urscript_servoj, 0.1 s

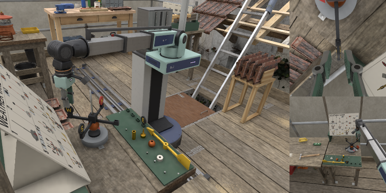R joints 72 96 197 197 0 -96 -117, 308 -810 944, 1 0 -100, 70 -71 1, 24. Torso joints 591. Base. Camera 1090 -981 1424, -69 51 -51, 57 82 5
servoj([1.2636, 1.6768, 0.197, 0.197, 0.0048, -1.6700, -2.0417])
rq_move(191)
set_torso([0.591])
set_base([0.000, 0.000, 0.0000])

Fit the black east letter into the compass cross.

servoj([1.2303, 1.7027, 0.178, 0.178, 0.0100, -1.7057, -1.8853])
